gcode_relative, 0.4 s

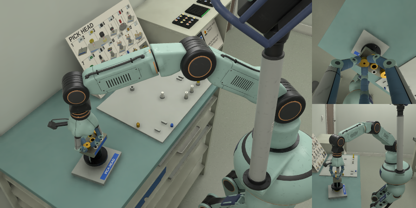R 358 535 158, 0 0 -100, 42 -91 0, 18, tips 0 -17 146, 16 7 146, -14 10 146. Base. Camera -285 889 1041, 49 -52 -70, -72 -69 1

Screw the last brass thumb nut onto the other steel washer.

G91 G1 X-0.3 Y0.1 Z0.0 A0.0 B0.0 C-4.4 S2.9
M100 (index) -0.3 1.1 1.0
M100 (middle) -0.9 -0.9 0.7
